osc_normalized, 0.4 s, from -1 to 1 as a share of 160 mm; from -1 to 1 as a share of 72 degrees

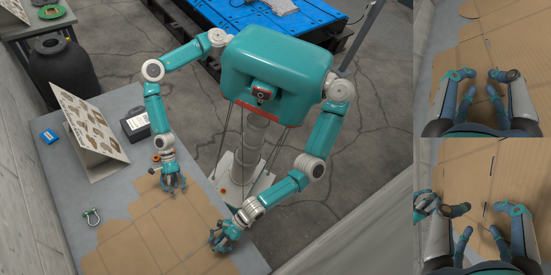R 573 -146 881, 48 53 -70, -71 -23 -66, 49, tips 0 -34 123, 34 0 123, 0 28 122, -34 0 123. L 683 126 877, 71 -30 -64, -10 -94 33, 32, tips 0 23 123, 23 0 123, 0 -23 123, -17 0 121. Base. Camera 965 198 1953, -53 -28 -80, -52 85 5

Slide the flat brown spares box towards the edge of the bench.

[-0.009, 0.007, -0.006, 0.000, 0.000, 0.000, 0.04, 0.000, 0.000, 0.000, 0.000, 0.000, 0.000, 0.000, 0.034, 0.005, 0.000, 0.000, 0.000, -0.011, 0.002, -0.010, 0.000, 0.000, 0.000, 0.48, 0.000, 0.000, 0.000, 0.000, 0.000, 0.000, 0.000, 0.000, 0.000, -0.028, 0.000, 0.008, 0.000, 0.000, 0.000]
